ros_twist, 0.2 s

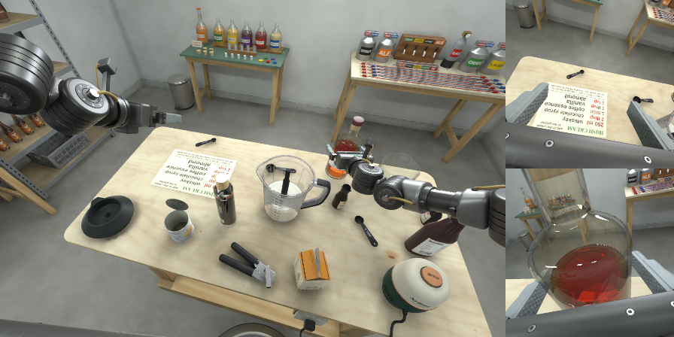R 756 -285 126, 95 4 -31, 4 -100 0, 110. L 584 297 361, 78 -16 -60, -20 -98 0, 110. Base. Head 5 49. Camera 128 7 694, 66 6 -75, 9 -100 0

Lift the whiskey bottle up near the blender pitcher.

right_twist: {linear: {x: 0.010, y: 0.001, z: -0.002}, angular: {x: 0.00, y: 0.00, z: 0.00}}
right_gripper: {position: 0.110}
left_twist: {linear: {x: 0.000, y: 0.000, z: 0.000}, angular: {x: 0.00, y: 0.00, z: 0.00}}
left_gripper: {position: 0.110}
cmd_vel: {linear: {x: 0.000, y: 0.000}, angular: {z: 0.00}}
head: {pan: 0.00, tilt: 0.00}
